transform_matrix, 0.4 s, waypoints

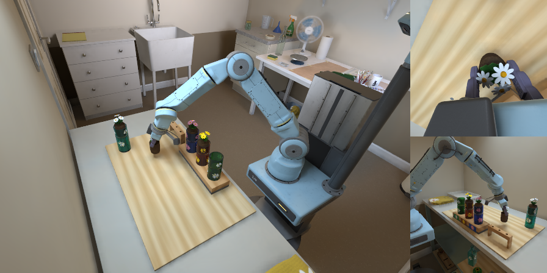R 568 -341 105, 29 -22 -93, -60 -80 0, 46. Base. Camera 790 405 762, -44 -65 -62, -85 52 6
matrix: 0.748 -0.596 0.293 0.568 -0.554 -0.803 -0.220 -0.341 0.367 0.002 -0.930 0.105; gripper: 0.046
base: 0.000 0.000 0.000

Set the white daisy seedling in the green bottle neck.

matrix: 0.691 -0.671 0.268 0.528 -0.625 -0.741 -0.245 -0.273 0.363 0.003 -0.932 0.244; gripper: 0.045
